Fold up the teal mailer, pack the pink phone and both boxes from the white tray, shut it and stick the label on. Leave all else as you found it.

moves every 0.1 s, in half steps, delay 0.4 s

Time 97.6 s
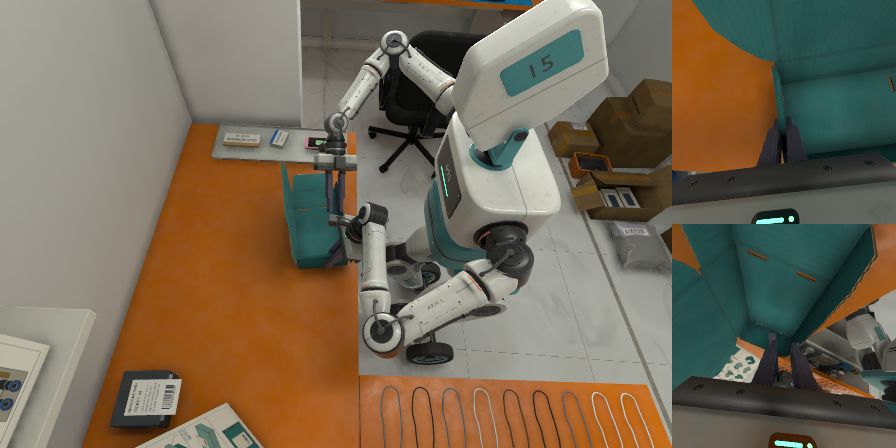C558 R508743409501563422594527523024e551670515 L503760375458591495487500599009e534704303

R473496457502490535500
R474496459501488534497
R474496459501488534500
R476496457501488534497
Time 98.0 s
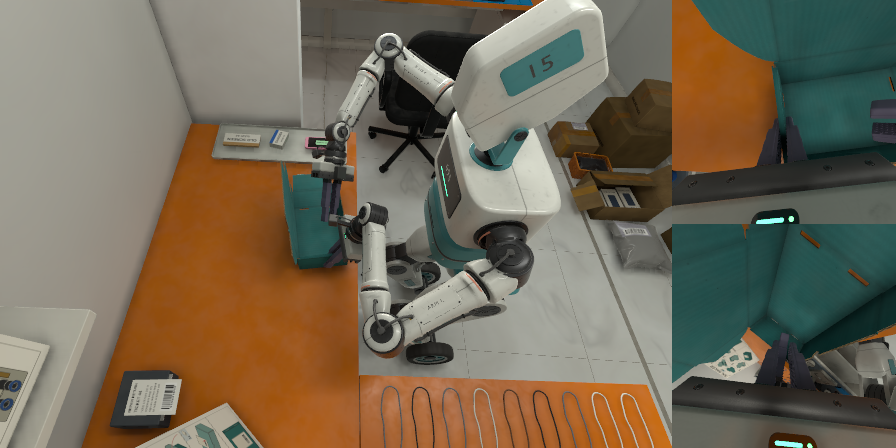C558 R503742400491562422581550531018e546669510 L503760375458591495487500599009e534704303

R474496456499490536500
R474498459501490537497
R474496459502488535500
R476494457501488534500
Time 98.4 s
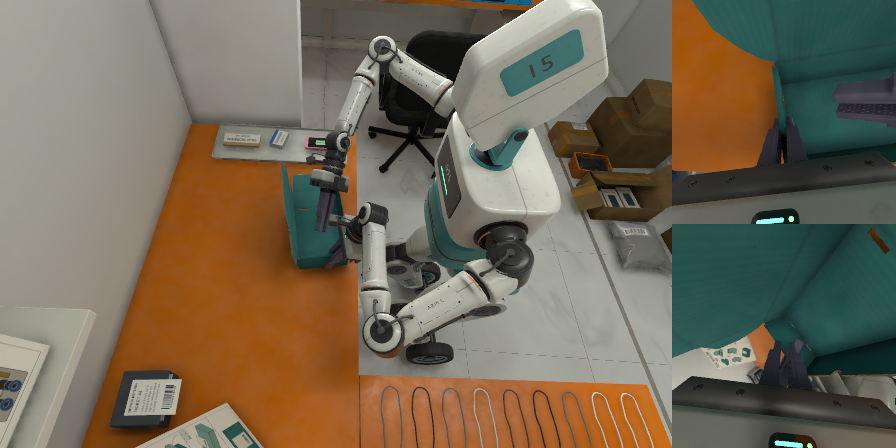C558 R497741390482559422562569538012e540667503 L503760375458591494487500599009e534704303

R479502460500490531500
R483512463501494524500
R489522473500496516500
R494528488
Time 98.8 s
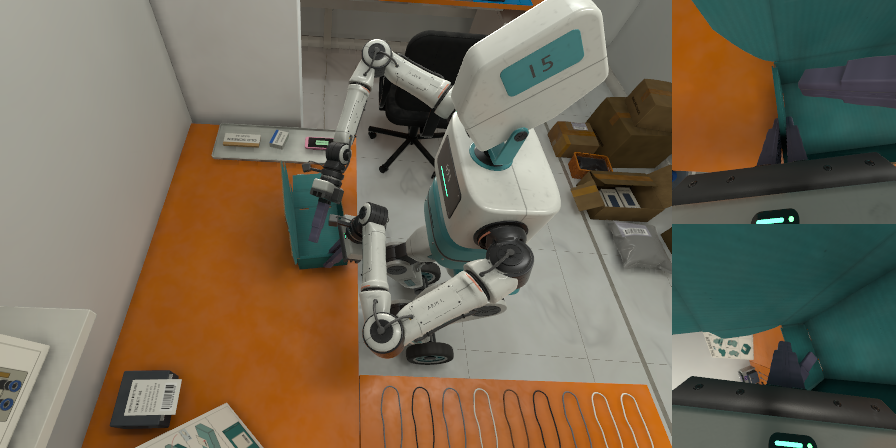C558 R491740381473554420537582543000e535665494 L503760375458591494487500599009e534704303

R500532500 L501508498
R502532504 L501512498
R503544505503500500500e493518489 L502514501
R506558505e491524485 L502518501
